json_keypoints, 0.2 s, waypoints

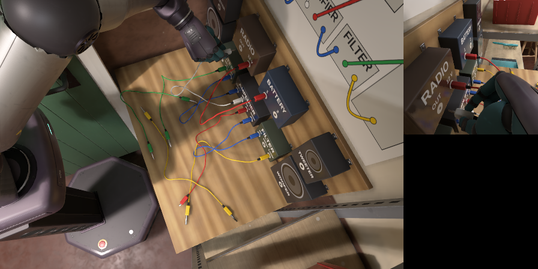R 650 140 285, 63 -4 -77, -7 -100 0, 2, tips 17 34 124, 16 58 125, 7 45 63, -10 43 56, -22 42 51. Base. Camera 404 -233 892, 15 27 -95, 92 -38 4
{"arm": {"points": [574.1, 144.9, 377.7, 651.0, 150.7, 285.1, 649.5, 128.7, 285.2], "thumb": [16.6, 34.4, 124.5], "index": [15.8, 57.6, 125.5], "middle": [6.5, 45.4, 62.5], "ring": [-10.0, 43.4, 55.7], "little": [-21.9, 41.5, 50.6]}, "base": [0.0, 0.0, 0.000]}

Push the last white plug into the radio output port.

{"arm": {"points": [575.8, 144.5, 378.1, 652.2, 149.6, 285.1, 650.9, 129.7, 285.2], "thumb": [17.6, 44.0, 122.1], "index": [17.3, 48.4, 122.5], "middle": [6.4, 44.5, 63.2], "ring": [-10.4, 43.0, 55.6], "little": [-21.2, 40.8, 51.4]}, "base": [0.2, 0.1, 0.001]}
